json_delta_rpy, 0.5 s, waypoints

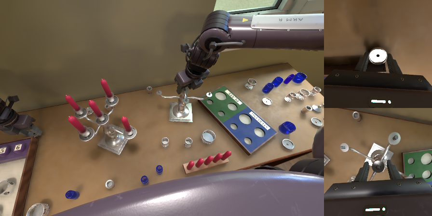R 506 -205 963, 25 7 -97, 26 -97 0, 45. L 542 485 804, 0 0 -100, -15 -99 0, 46. Base. Camera 126 -16 1440, 54 -13 -83, -23 -97 0

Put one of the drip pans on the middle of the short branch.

{"right": {"position": {"x": 0.0, "y": 0.0, "z": 30.0}, "rotation": {"roll": 0.1, "pitch": -0.2, "yaw": 0.5}, "grip": 0.57}, "left": {"position": {"x": -9.4, "y": -38.9, "z": 100.0}, "rotation": {"roll": 0.1, "pitch": -0.1, "yaw": 0.0}, "grip": 0.34}, "base": {"forward": 0.0, "left": -0.8, "turn_left": 0.0}}
